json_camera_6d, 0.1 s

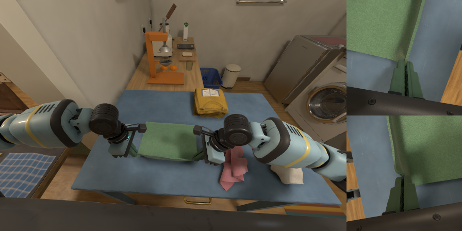R 96 170 481, -42 62 66, 6 -71 70, 3. L -162 155 492, 18 69 70, -5 72 -70, 2. Base. Head 3 48. Camera 1334, 0 -67 -74
{"right": {"position": [0.096, 0.170, 0.481], "rotation": [-0.905, -0.334, -0.263, 0.059, -0.711, 0.701], "gripper": 0.003}, "left": {"position": [-0.162, 0.155, 0.492], "rotation": [0.983, -0.087, -0.161, -0.051, 0.715, -0.697], "gripper": 0.002}, "base": [0.000, 0.000, 0.000], "head": [0.052, 0.838]}

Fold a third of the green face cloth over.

{"right": {"position": [0.097, 0.158, 0.488], "rotation": [-0.904, -0.355, -0.236, 0.067, -0.666, 0.743], "gripper": 0.000}, "left": {"position": [-0.161, 0.141, 0.499], "rotation": [0.985, -0.091, -0.149, -0.050, 0.671, -0.740], "gripper": 0.000}, "base": [0.000, 0.000, 0.000], "head": [0.052, 0.838]}
